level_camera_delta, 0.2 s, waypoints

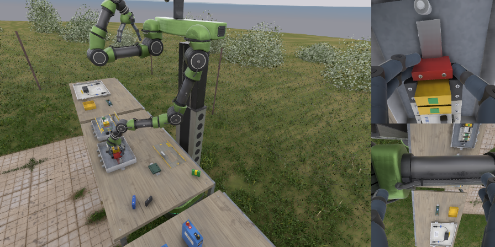R -355 169 1267, 0 100 0, -75 0 -66, 126, tips 0 -75 146, 12 74 147, -12 74 147. L -442 868 938, 1 100 4, -93 2 -37, 47, tips 0 34 145, 12 -26 145, -12 -34 147. Base. Camera 1800, 2 54 84, 100 -4 0

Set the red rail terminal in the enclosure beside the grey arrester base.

R500500500 L501500501500500500505t500503500i500497500m500497500 B500500500
